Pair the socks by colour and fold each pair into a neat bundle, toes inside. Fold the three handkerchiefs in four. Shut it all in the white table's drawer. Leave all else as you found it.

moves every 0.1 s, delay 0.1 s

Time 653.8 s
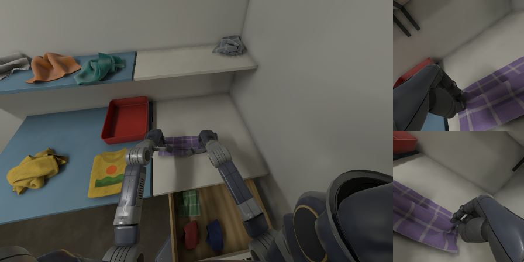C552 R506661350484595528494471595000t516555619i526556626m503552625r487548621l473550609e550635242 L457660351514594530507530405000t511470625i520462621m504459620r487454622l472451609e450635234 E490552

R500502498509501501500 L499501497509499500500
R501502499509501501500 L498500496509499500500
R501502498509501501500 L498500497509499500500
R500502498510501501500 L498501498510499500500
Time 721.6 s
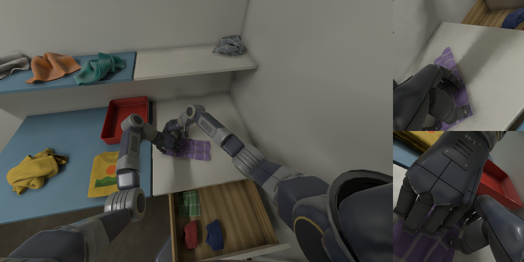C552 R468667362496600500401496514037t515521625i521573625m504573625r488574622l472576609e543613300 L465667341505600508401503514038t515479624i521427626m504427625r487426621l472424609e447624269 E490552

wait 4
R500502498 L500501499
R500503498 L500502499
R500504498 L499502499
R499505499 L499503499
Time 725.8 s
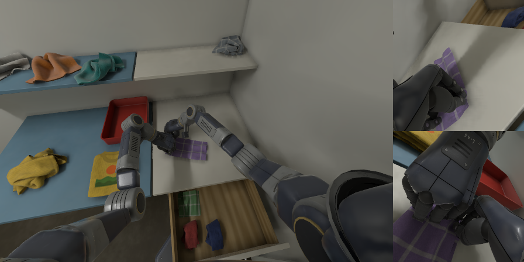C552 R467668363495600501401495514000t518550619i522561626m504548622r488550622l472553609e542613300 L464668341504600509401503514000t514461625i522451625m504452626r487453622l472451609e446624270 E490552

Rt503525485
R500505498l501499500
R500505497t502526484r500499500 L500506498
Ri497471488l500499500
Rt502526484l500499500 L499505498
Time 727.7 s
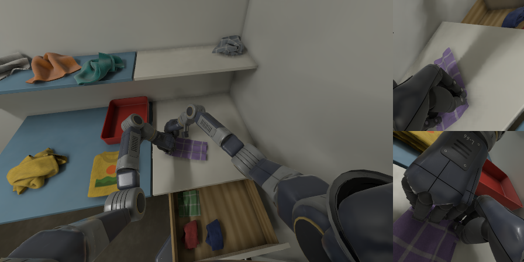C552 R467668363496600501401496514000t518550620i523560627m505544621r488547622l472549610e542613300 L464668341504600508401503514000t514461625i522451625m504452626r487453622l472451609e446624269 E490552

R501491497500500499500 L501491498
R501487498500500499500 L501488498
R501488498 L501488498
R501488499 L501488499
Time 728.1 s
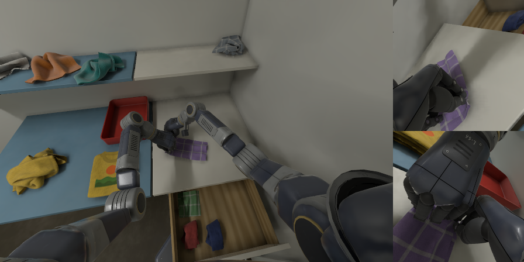C552 R468664362497600500401497514000t518550620i523560627m505544621r488547622l472549610e543613300 L465664340504600508401503514000t514460625i522451625m504452625r487453622l472451609e447624269 E490552

R501489498500500499500 L500489499
R500490498 L500491499
R500493498 L500493499
L500496499
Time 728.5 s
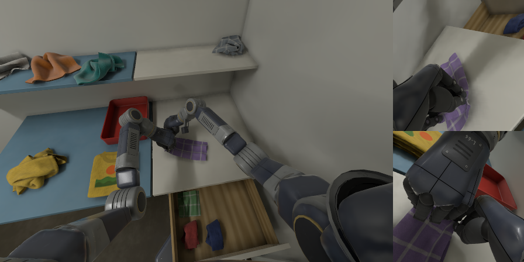C552 R469659362498600500401498514000t518550620i523560627m505544621r488547622l472549610e544613301 L465659340504600508401503514000t514460625i522451625m504452625r487453622l472451609e447623270 E490552

hold
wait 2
R499499498
hold
hold
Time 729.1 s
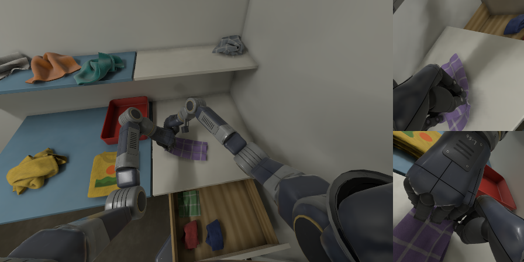C552 R469659362498600500401498514000t518550620i523560627m505544621r488547622l472549610e544613301 L466659341504600508401503514000t514460625i522451625m504452625r487453622l472451609e447623270 E490552

hold
R499503499 L499504498
R498506499 L498507498
R497508499 L496509498
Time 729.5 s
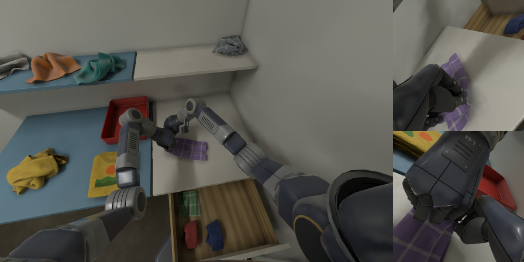C552 R468660362498600500401498514000t518550620i523560627m505544621r488547622l472549610e544613301 L465660340504600508401503514000t514460625i522451625m504452625r487453622l472451609e447623270 E490552

R497510499 L496510498500499499500
R497511499500501501500 L496511498
R497510499 L496510499500500500500
R497509498 L497509499
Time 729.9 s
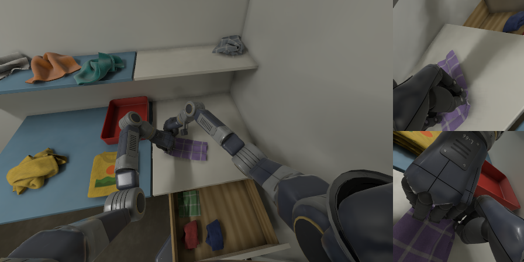C552 R467664362497600500401497515000t518550620i523560627m505544621r488547622l472549610e543613300 L464664340505600508401504513000t514460625i522451625m504452625r487453622l472451609e446624269 E490552

R498507499501500500500 L498507499
R499504498
R499501498 L499501498
hold
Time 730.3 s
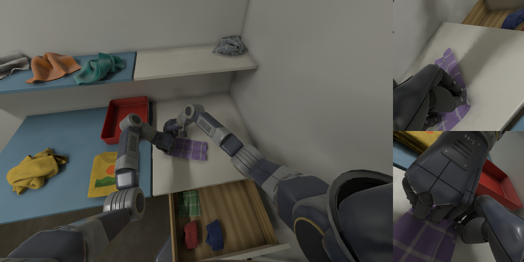C552 R467667362497600501401497515000t518550620i523560627m505544621r488547622l472549610e542613300 L463667340505600508401504514000t514460625i522451625m504452625r487453622l472451609e446624269 E490552

hold
R499500499t503527483i496470486
R497499499t501515491i497480491m500505501r499507501l498506501
R496499499t498489502i498501498m499517504r499517501l498518501
R496498499500500499500t497470504i498516499m499529504r499525500l500526500
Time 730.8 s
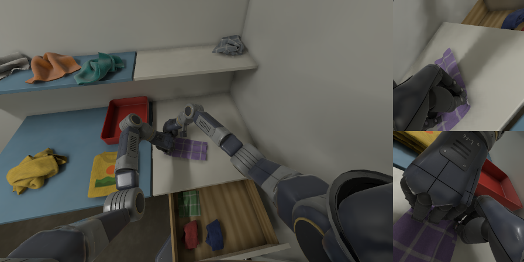C552 R466667362497600501401497515000t518551620i523560627m505544621r488548622l472550610e541613300 L463667340505600508401504514000t514460625i522451625m504452625r487453622l472451609e446624269 E490552

R496498499t497465505i498515498r500519500
R497498498t498471503i499512499m500519502r501509499
R497498499t500489500i500504499r501506499l501505499
R497498499t500499500
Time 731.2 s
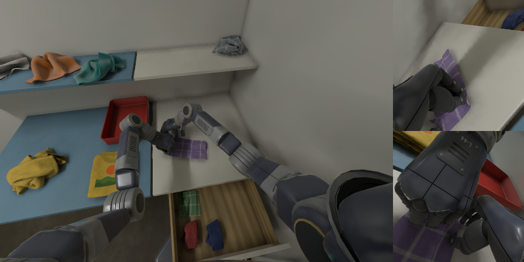C552 R465666362497600500401497515040t515519624i521575625m504573625r487572622l472575610e540612301 L463667340505600508401504514000t514460625i522451625m504452625r487453622l472451609e446624269 E490552

R496498499500500499500i500499500
R497499499
R497499498t500501500
R496498498
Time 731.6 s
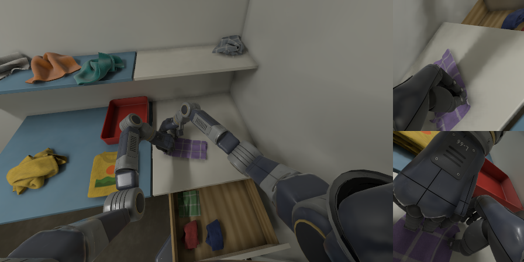C552 R463666363498600500401498515043t515518624i521576625m504575625r488575622l472578609e539611302 L463667340505600508401504514000t514460625i522451625m504452625r487453622l472451609e446624269 E490552

R496498499500500499500
R497498499
hold
hold
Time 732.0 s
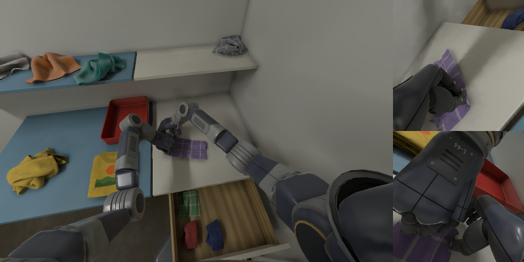C552 R462665363499600500401499515042t515518624i521575625m504575625r488576622l472578609e537610302 L463667340505600508401504514000t514460625i522451625m504452625r487453622l472451609e446624269 E490552

R500500498
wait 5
R500499497
hold
hold
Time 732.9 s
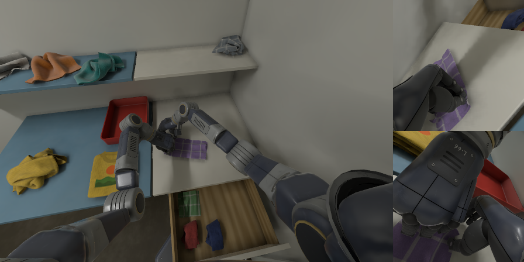C552 R462665363499600500401499515042t515518624i521575625m504575625r488576622l472578609e538610302 L463667340505600508401504514000t514460625i522451625m504452625r487453622l472451609e446624269 E490552

R500500499
R501500498
R504500497
R506501496
R505502496
R503504497
